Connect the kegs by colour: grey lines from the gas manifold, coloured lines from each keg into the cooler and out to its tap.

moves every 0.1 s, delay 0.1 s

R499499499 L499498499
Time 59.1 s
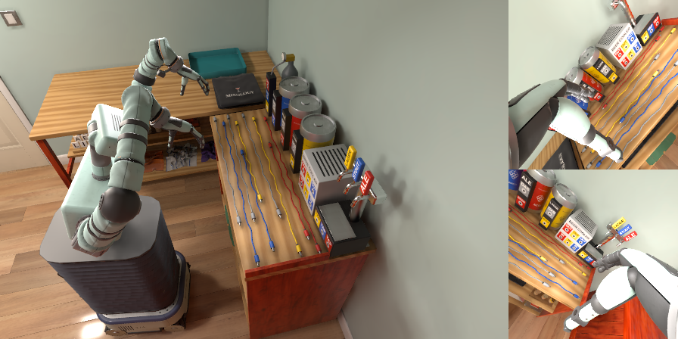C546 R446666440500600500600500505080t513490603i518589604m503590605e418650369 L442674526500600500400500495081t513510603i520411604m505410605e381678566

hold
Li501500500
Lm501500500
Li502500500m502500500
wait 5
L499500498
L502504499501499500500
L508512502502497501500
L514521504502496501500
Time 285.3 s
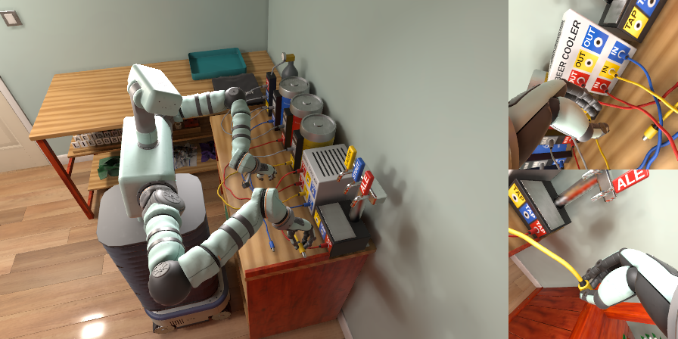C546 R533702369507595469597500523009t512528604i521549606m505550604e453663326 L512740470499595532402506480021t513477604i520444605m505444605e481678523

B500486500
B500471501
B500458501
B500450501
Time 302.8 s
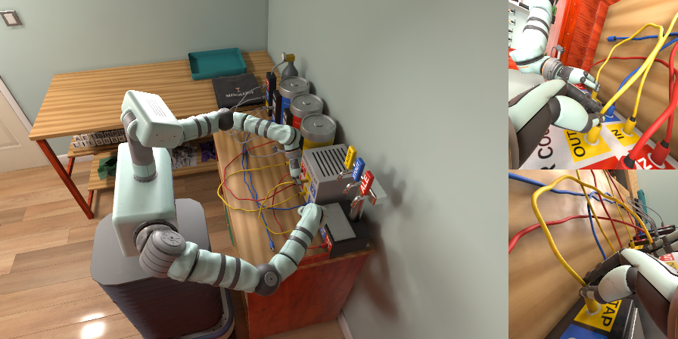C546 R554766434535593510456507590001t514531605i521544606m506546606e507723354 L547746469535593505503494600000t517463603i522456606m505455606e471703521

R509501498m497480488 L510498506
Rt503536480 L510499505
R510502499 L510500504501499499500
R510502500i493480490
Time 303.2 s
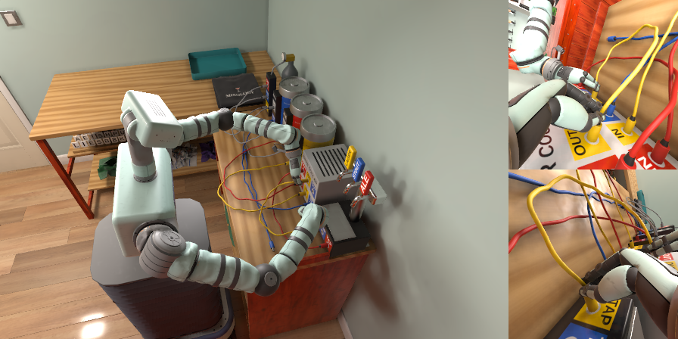C546 R554766434535593510456507590001t515531605i521544606m506546607e507723354 L547745469536593505503493600000t517462603i522456606m505454606e471703521

R509501500 L510499503
R504501499m497479488 L506499502
R499501498 L501499501
R498501498 L499499500
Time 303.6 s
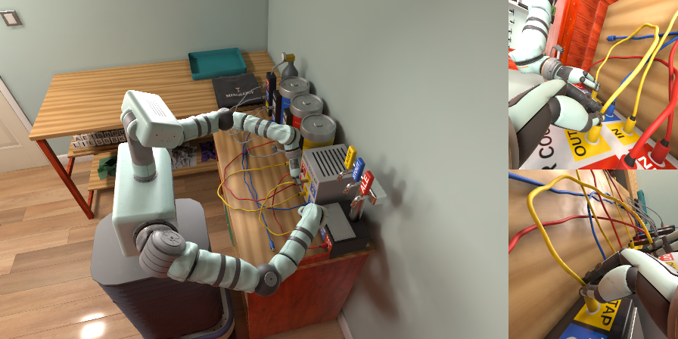C546 R553766434535593510457507590001t515531605i521544606m506546607e507723352 L547745469536593506503493600000t516462603i522456606m505455606e471703522

R498501498 L498499500
R499500498 L499499501
R501500499 L501498501
L501498501
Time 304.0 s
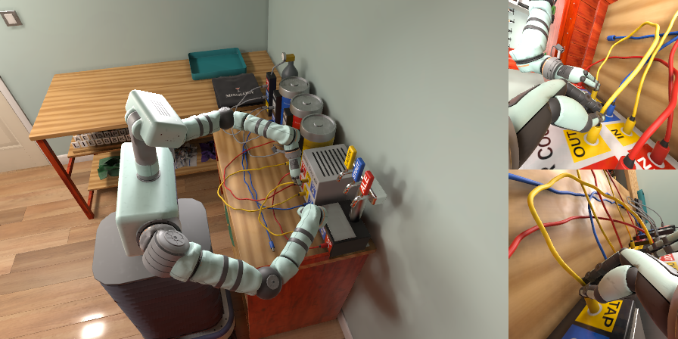C546 R553766434535593510457507590001t514531605i521544606m506545606e507724352 L547746469536593506503493600000t516462603i522456606m505455605e470703523

hold
hold
Re502497500
Re507485497
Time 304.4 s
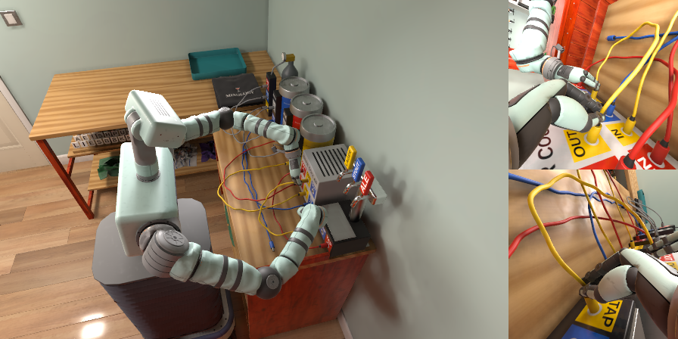C546 R553767434535593510457507590001t514531605i521544606m506545606e507723351 L547746469536593506503493600000t516462603i522456606m505455605e470703523

Re511475495
Re511472497
Re510472499
Re509472502
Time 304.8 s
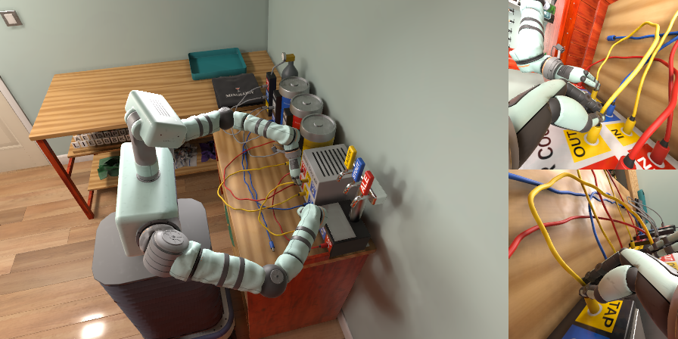C546 R553767434535593510457507590001t514531605i521544606m506545606e512711349 L547746469536593506503493600000t516462603i522456606m505455605e470703523

Re507476503
hold
hold
hold
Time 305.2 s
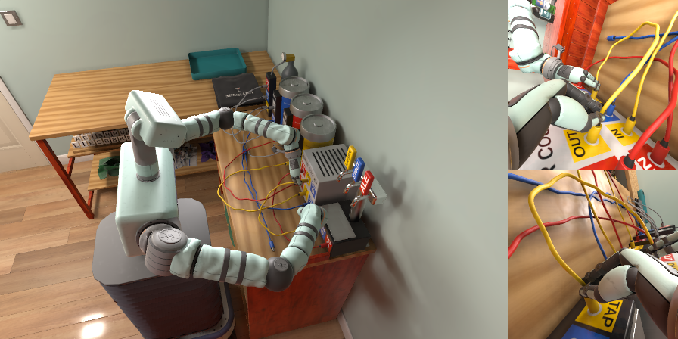C546 R553767434535593510457507590001t514531605i521544606m506545606e514705349 L547746469536593506503493600000t516462603i522456606m505455605e470703523

R499499500
hold
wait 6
R500499499t503535480m497481488 L499498501t501473484
R501499499t501525488i496488495m498489493 L498498500t500483491i495511495m499509494
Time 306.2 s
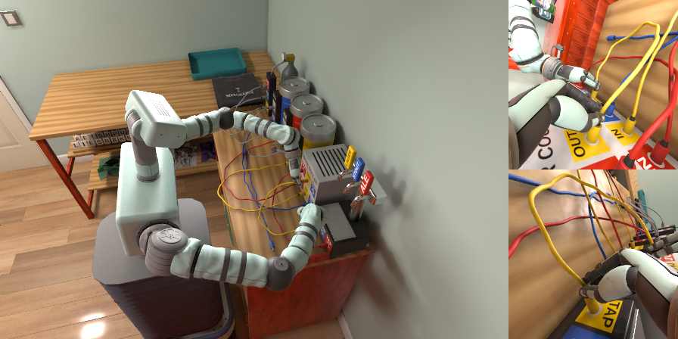C546 R553767434535593510457507590001t514531605i521544606m506545606e514705349 L547746469536593506503493600000t516462603i522456606m505455605e470703523

R500498499t499506496i499504499m499502497 L498497500t498501499i498497499m500498498
R499496498t498493499i500513500m501510499 L497495500t497514501i500489499m501490500
R494489498t498491500i500513500m502511500 L492488498t497516502i500488499m501490500
R487480497t498489501i499509499 L486480496t497514501i500490499m501491501
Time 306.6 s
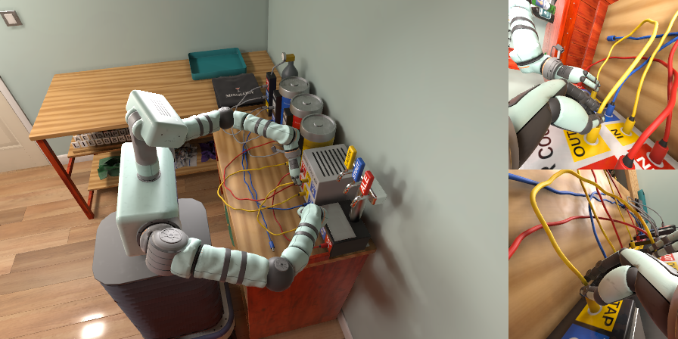C546 R553766433535593509457507590009t513529604i521551606m505551605e514703348 L546745469536593506502493600008t514470604i520450605m505449605e469702524

R483476495500502500500t499495500i499502499m500503500 L483477496500498500500t499506500i500496500m500497500
R482477495501505500500t500499500 L483477497499495500500t500501500
R485485494501512500500i500499500m500499500 L484484499499489499500i500501501
R487492493501518500500 L485492501499482499500
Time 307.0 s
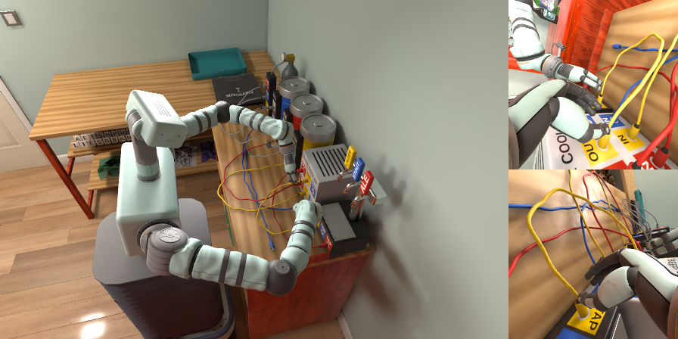C546 R546756431536593507466507594021t512523604i520556605m505556605e514696342 L539735468536593509493493600022t513478604i520443605m505444605e464697530

R486496492502523500500 L483496503498477499500t500499500i500501500
R484498490502525500500 L479498505498475499500
R482498489502526500500 L476499505497474499500
R481499488503527500500 L475499505497473499500
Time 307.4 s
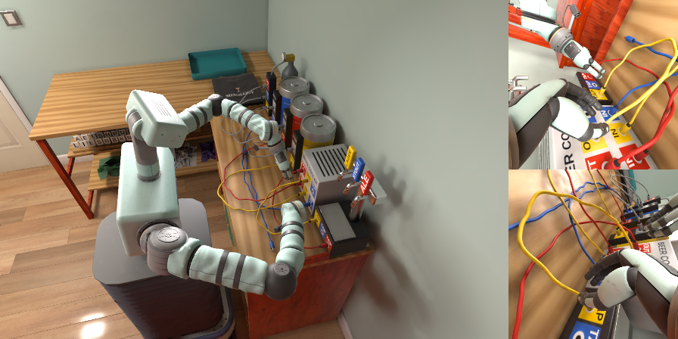C546 R540756427537593497496505600020t512523604i520556605m505556605e513692336 L531735470534592518462496592021t513477604i520444605m505444605e456693536

R482499488503528500500 L474499505498473499500
R483498488503528500500 L475499505498473499500
R483498488503527500500 L476498505497473499500
R483499488502527500500 L475498506497473500500
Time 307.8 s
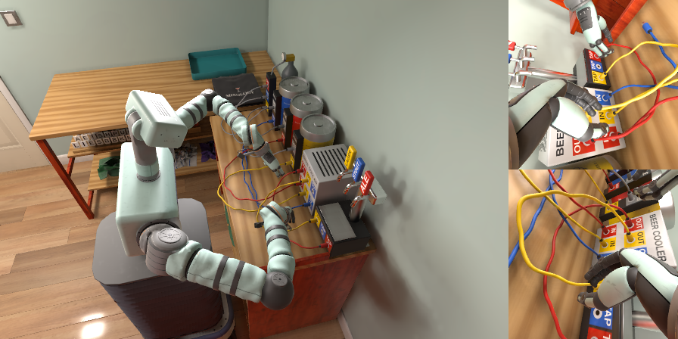C546 R532756421533593485542500591020t512523604i520556605m505555605e511698334 L519735474525593528425501566021t513477604i520444605m505444605e451691540

R483499488502527500500 L475499506498473500500
R483499488502527500500 L476499506498473499500
R482499487502527500500 L477499506498473499500
R483499487502527500500 L479498506498473499500
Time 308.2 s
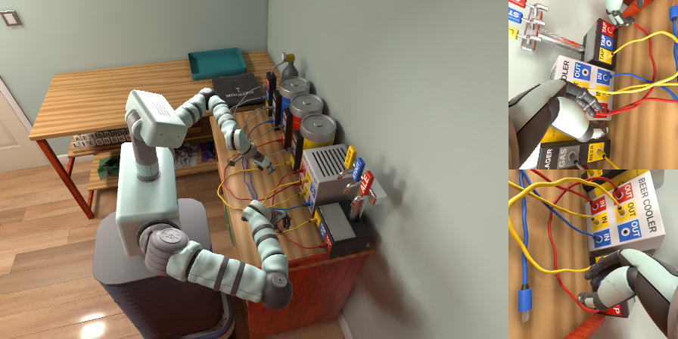C546 R525756416527594477571497570020t512523604i520556605m505555605e512703338 L509735477516593532406504535021t513477604i520444605m505444605e452689539

R485499488502527500500e503505519 L480499506498473499500
R486499490501527500500e505500521 L482499505498474500500
R490499492501523499500 L486499504499477500500
R493500494501518500500 L490499502499481500500
